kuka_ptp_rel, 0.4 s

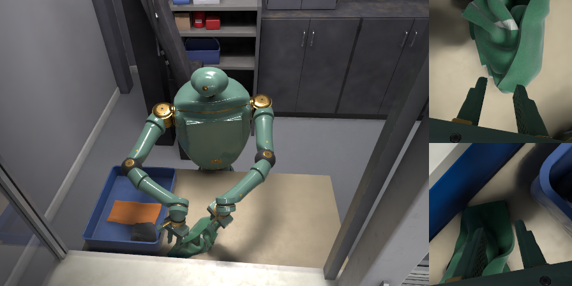R joints 84 33 -90 84 90 -100 -52, 593 -232 54, 24 -23 -94, -68 -73 0, 36. L joints 87 -2 -79 49 128 -111 33, 542 -37 112, -25 -20 -95, -75 -58 32, 34. Torso joints 296. Base. Camera 1330 -62 1334, -73 4 -68, 9 100 -4

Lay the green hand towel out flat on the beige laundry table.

R: PTP_REL {A1 -2.32, A2 -0.90, A3 0.18, A4 -3.75, A5 -3.05, A6 3.53, A7 -3.28}
L: PTP_REL {A1 -2.16, A2 -1.41, A3 -0.13, A4 -1.09, A5 -2.33, A6 0.40, A7 -5.04}
